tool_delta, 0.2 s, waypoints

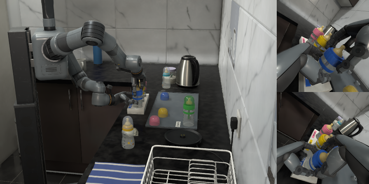R -12 609 1831, 0 100 1, 29 -1 96, 66, tips 17 6 124, 27 88 125, 6 88 125, -13 41 66. L -16 662 1831, 96 26 -15, -16 1 -99, 48, tips 16 -14 124, 26 -79 125, 6 -79 125, -14 -43 56. Base. Camera 727, 0 32 95, 100 1 0

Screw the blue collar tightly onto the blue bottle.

R501500500500500476499t500500500i500500500m500500500r500500499 L499501500500500500485t505457486i498523495m500522494r500501500 B500500500
